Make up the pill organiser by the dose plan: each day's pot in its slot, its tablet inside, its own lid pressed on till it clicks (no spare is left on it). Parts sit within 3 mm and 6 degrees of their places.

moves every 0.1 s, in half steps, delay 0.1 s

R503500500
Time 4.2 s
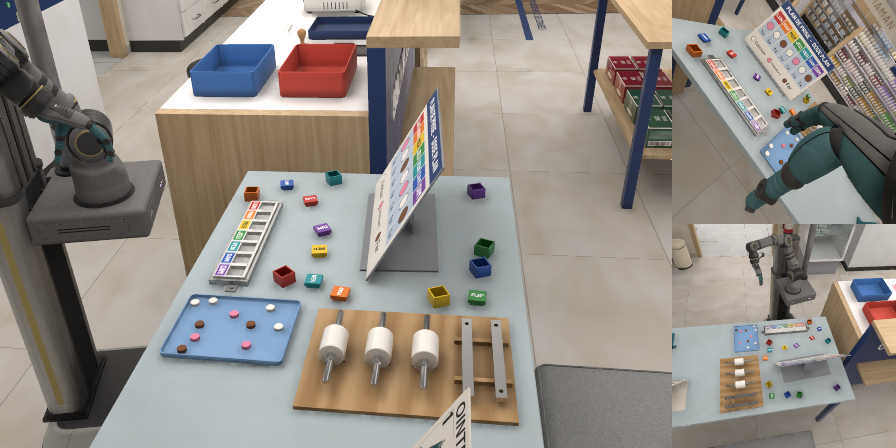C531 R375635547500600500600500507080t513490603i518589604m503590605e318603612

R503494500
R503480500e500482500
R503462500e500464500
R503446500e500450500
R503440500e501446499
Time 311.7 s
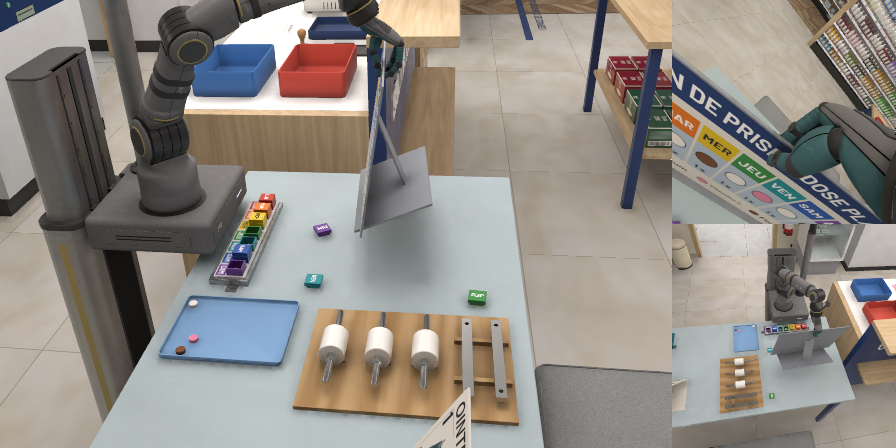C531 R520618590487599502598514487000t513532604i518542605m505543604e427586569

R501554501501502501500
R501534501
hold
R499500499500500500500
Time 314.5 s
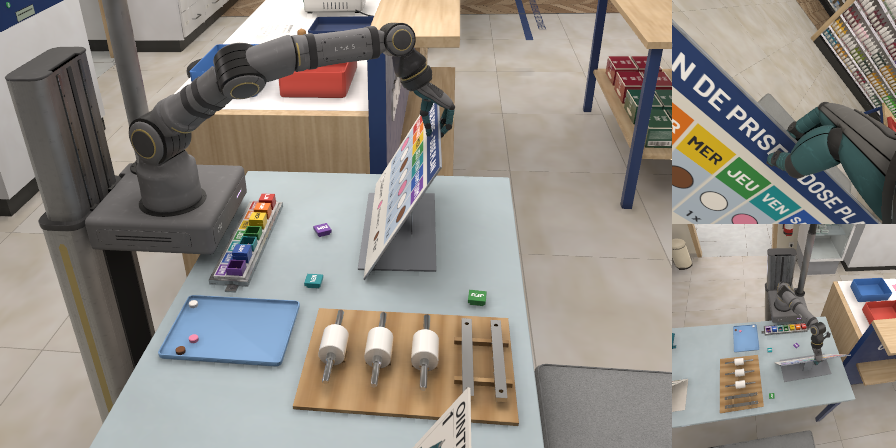C531 R546648588485599502598515486000t513532604i518544606m504544606e451604570

Rt500498500i500501500m500502500
Rt500498500i500502500m500502500
R501500499t500495500i500507500m500506500
Rt500489500i500513500m500511500
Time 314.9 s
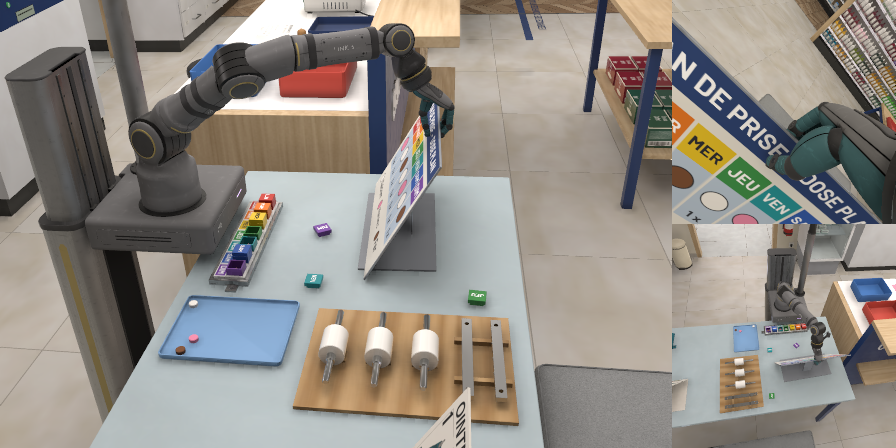C531 R546648588486599502598514486006t513528604i518547605m505547606e450604570

Rt500486500i500516500m499515500
Rt500490500
Rt500495500
hold
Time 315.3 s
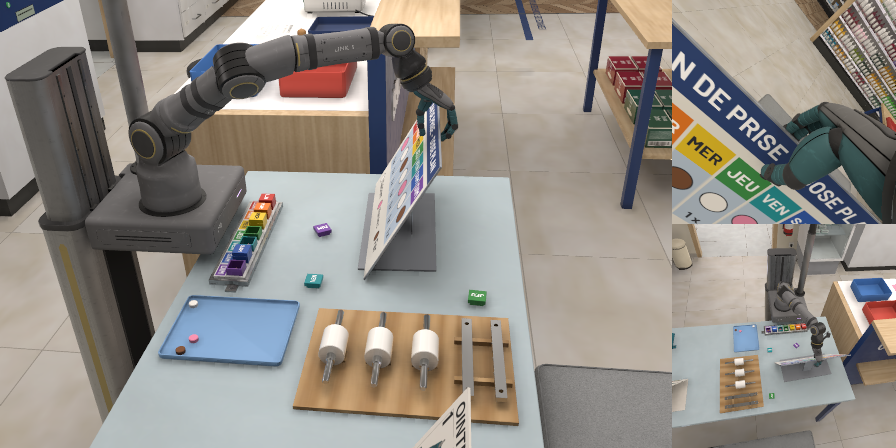C531 R546648588486599502598514486033t513516604i518562605m504562606e450604570

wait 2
R500496497
R506486497
R514472498
R520458498500500497500
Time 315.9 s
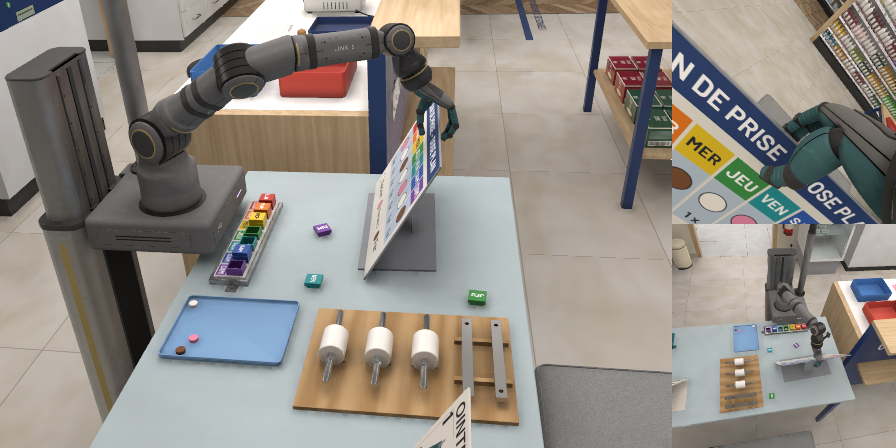C531 R547647588486599502598514486034t513516604i518563605m504562606e451605571

R524448497499500493500
R517442498498500489500
R509438498498500486500
R503434497498500483500
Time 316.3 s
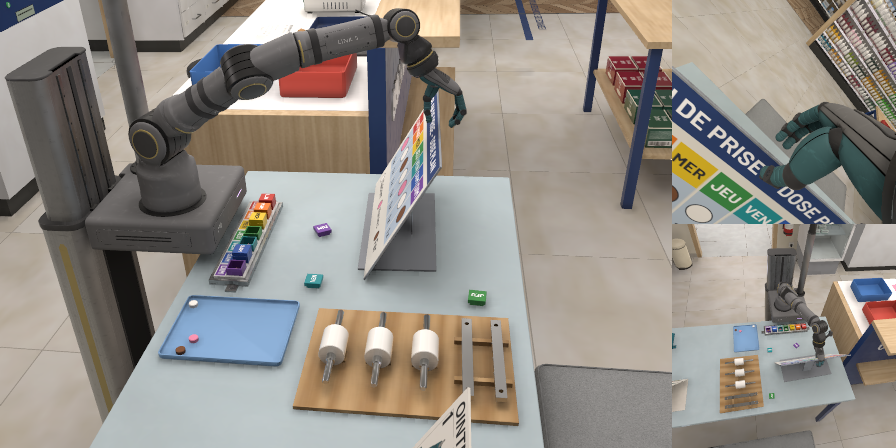C531 R550638588490600501599510486034t513516604i518563605m504562606e453605574

R500436497498500483500e483478494
R500456500499500487500e488486492
hold
R500494500
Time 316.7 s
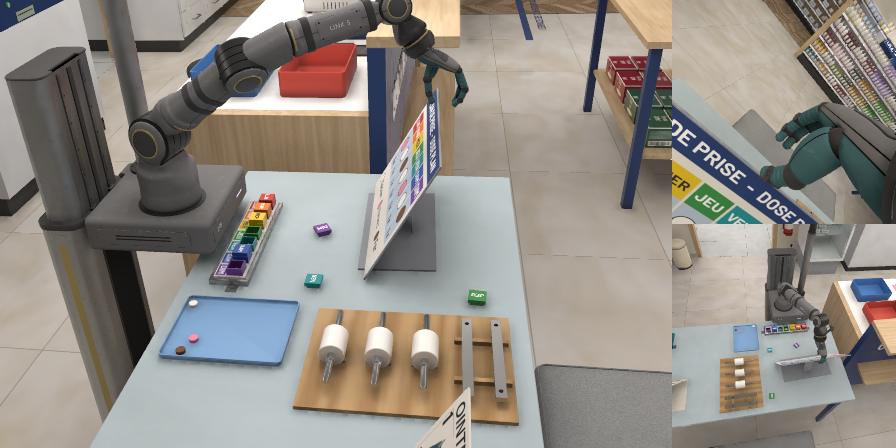C531 R551628588500600500599500486034t513516604i518563605m504562606e451602574

hold
hold
R485476511500496500500t500495500i500505500m499505500
R468456527500490500500t500491500i500509500m499510500
R438458551500480500500
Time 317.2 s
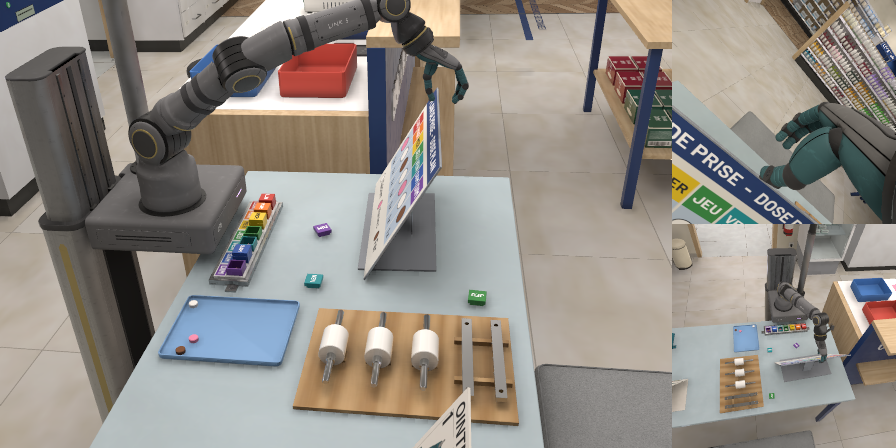C531 R550626589500600500599500487038t513514604i518565605m504565606e449600574

R415480567500472500500
R397512568500468500500
R388538562500464500500e401444463
R386558548501460501500e404458461
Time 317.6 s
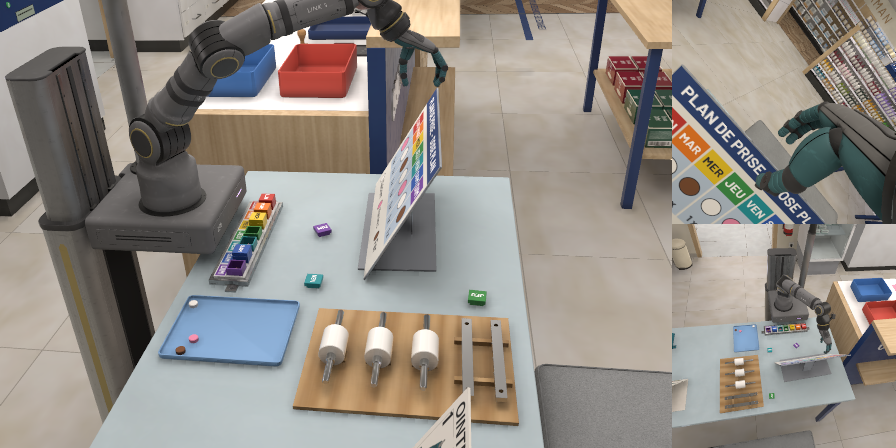C531 R535623600501600499600499504052t513507604i518571605m503572606e434589569

R387570536500456503500e411474457
R388578526500454503500e423488451
R390584522501456501500e433502445
R394586518501454501500
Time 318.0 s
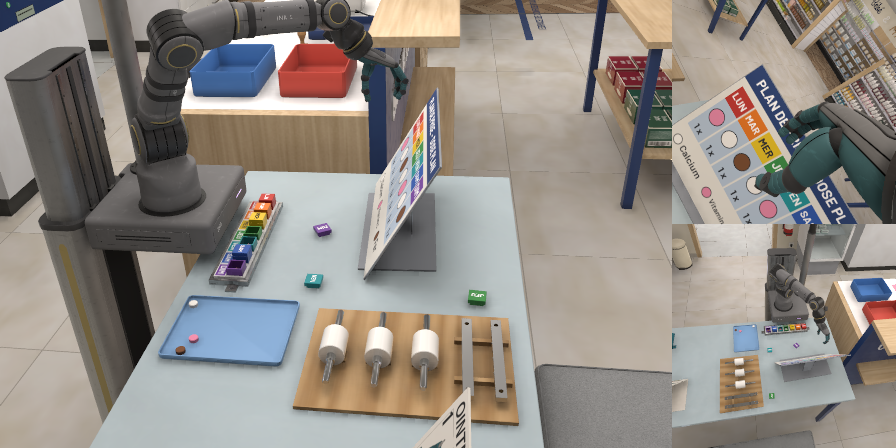C531 R515636607501600499595499530052t513507604i518571605m503572606e419586561

R399590517501454501500
R413600515501462501500
R429608511501472501500
R453610508
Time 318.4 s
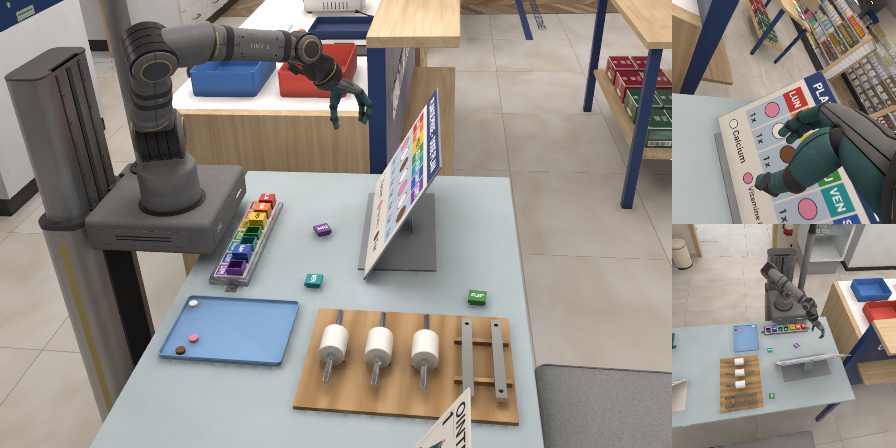C531 R500651610501600499586499551052t513507604i518571605m503572606e413589553

R472600504
R489566502
hold
hold
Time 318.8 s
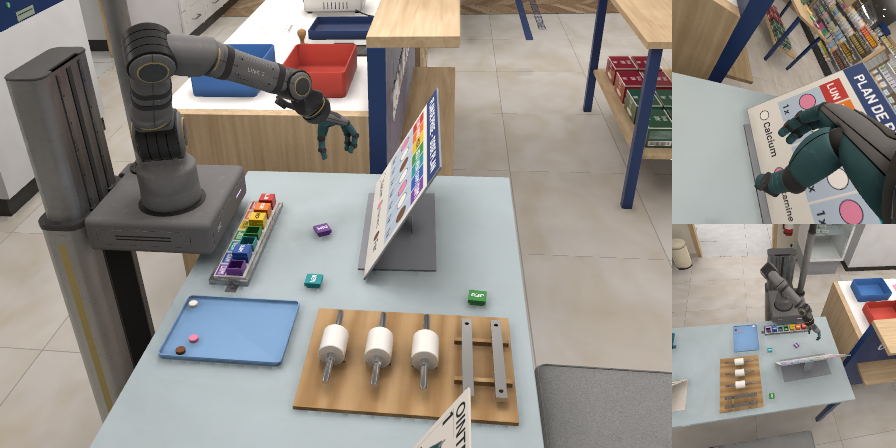C531 R494669611501600500583500556052t513507604i518571605m503572606e415588554

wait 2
R501500499
hold
B500496500
B500489500
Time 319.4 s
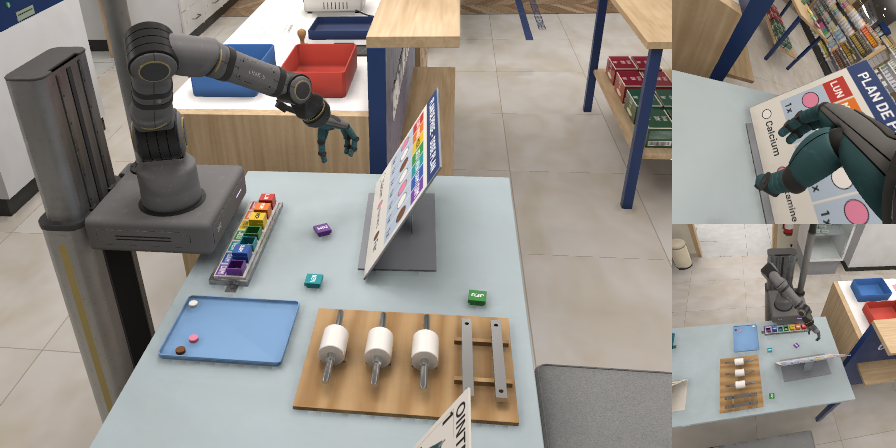C531 R494669611500600500583500556052t513507604i518571605m503572606e415588554

B500480500
B499472500
B499465500
B499458500
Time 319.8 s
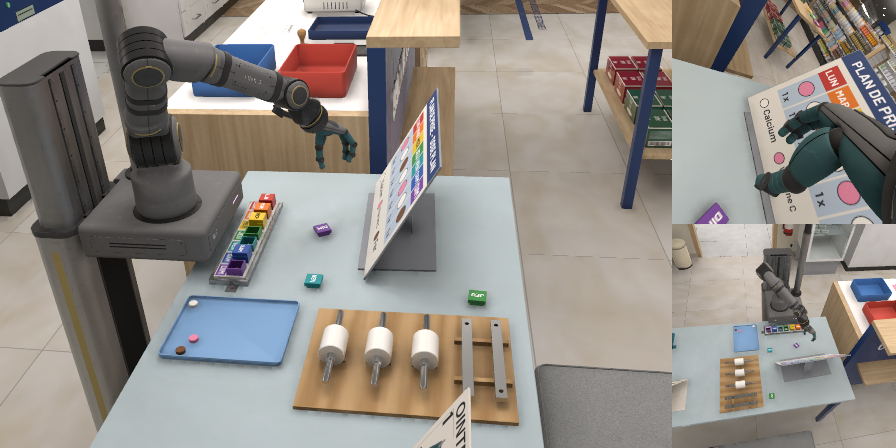C531 R492669600500600500583500556052t513507604i518571605m503572606e413588543

B500451500
B499445500
B499440500
B499436500
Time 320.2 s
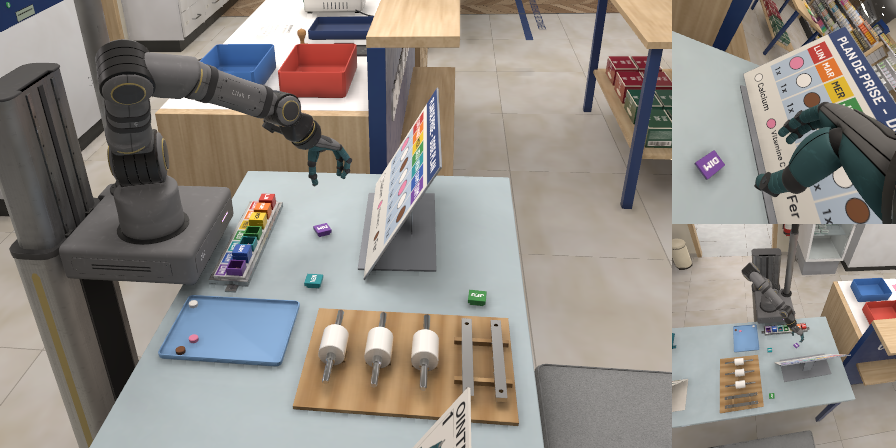C531 R488669577500600500583500556052t513507604i518571605m503572606e409588520

B499432500
R500500497 B499430499
B499428499
B499428500
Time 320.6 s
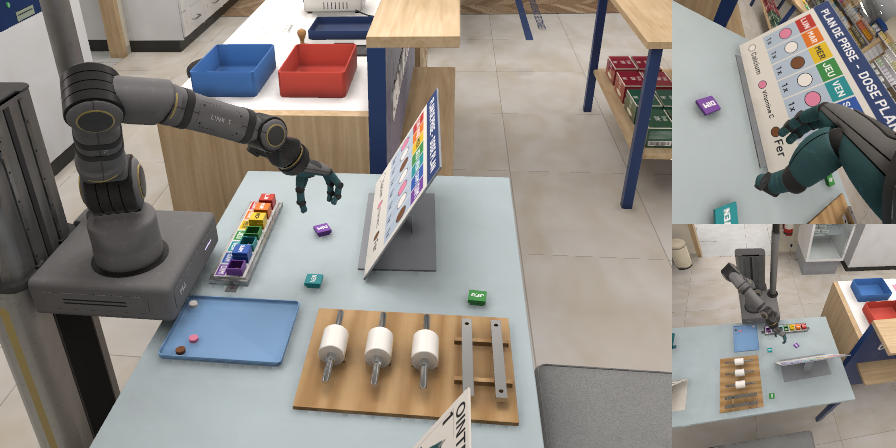C531 R483669547500600500583500556052t513507604i518571605m503572606e404588491

B499429500
B499430500
B499432500
B499436500
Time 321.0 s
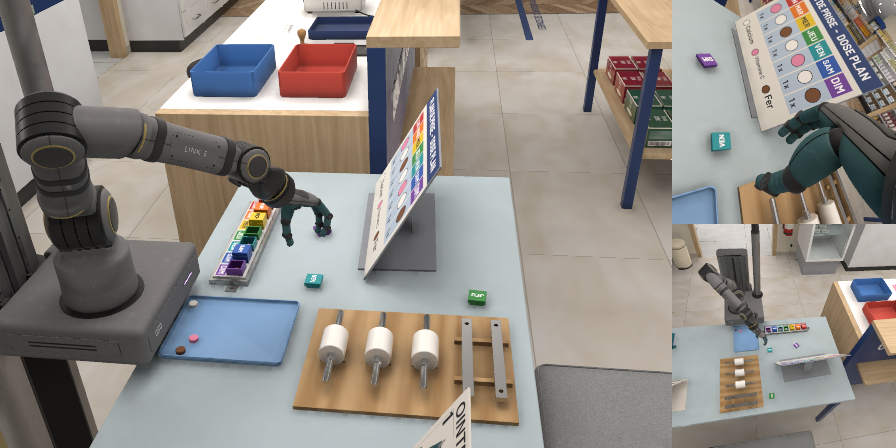C531 R478669517501600500583500556052t513507604i518571605m503572606e399588461

B499441500
B499446500
B499451500
B499458500
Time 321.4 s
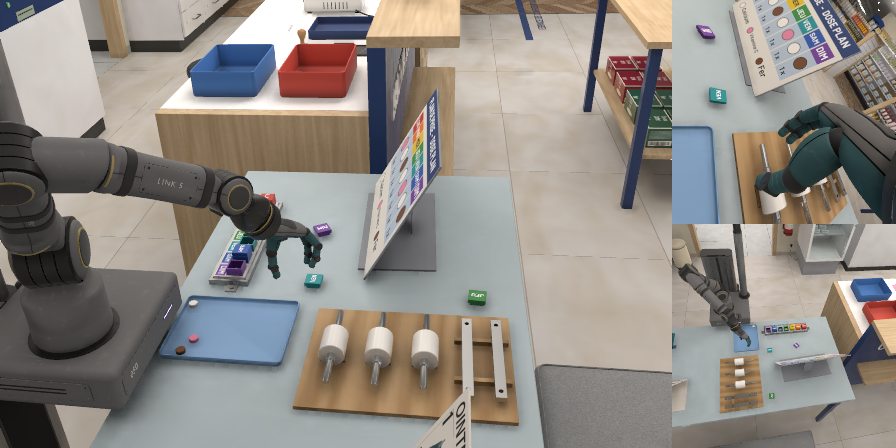C531 R474669496501600500583500556052t513507604i518571605m503572606e396588442

B499465500
B500472500
B500480500
B500489500
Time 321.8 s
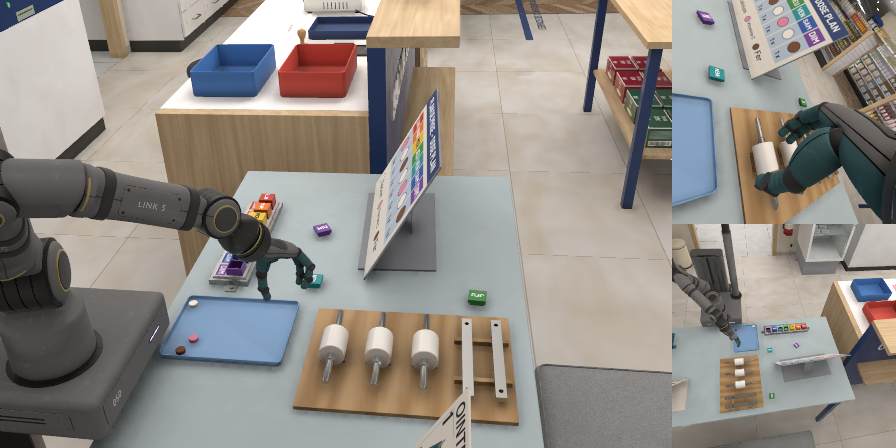C531 R472669481501600500583500556052t513507604i518571605m503572606e393588425

B502497500
B511500500
B525500500
B539500500
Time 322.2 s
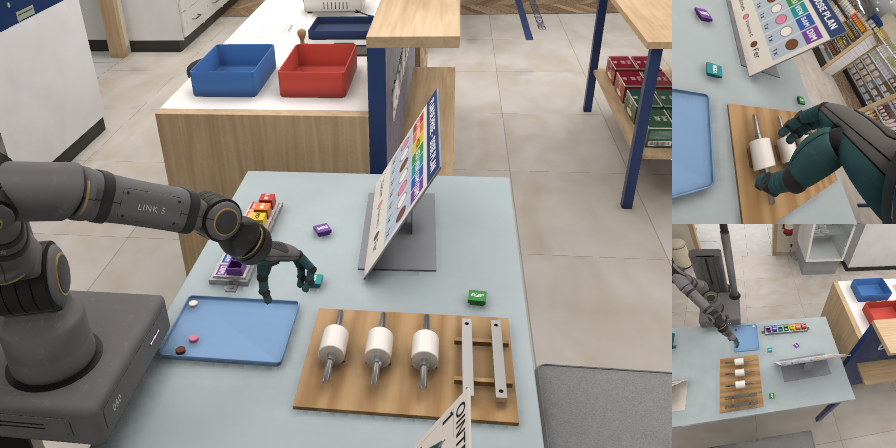C531 R476669480501600500583499556052t513507604i518571605m503572606e398588423

B550500500
B557500500
B560500500
B559500500
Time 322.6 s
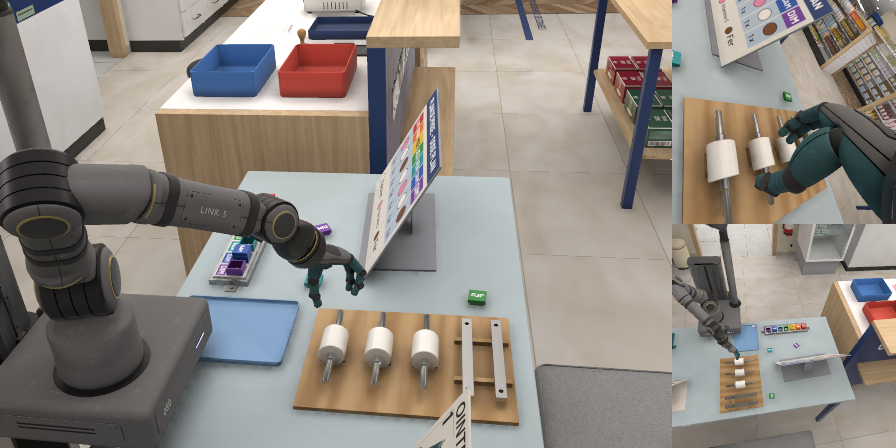C531 R497669477501600500583500556052t513507604i518571605m503572606e415588421

B555500500
B546500500
B534500500
B519500500
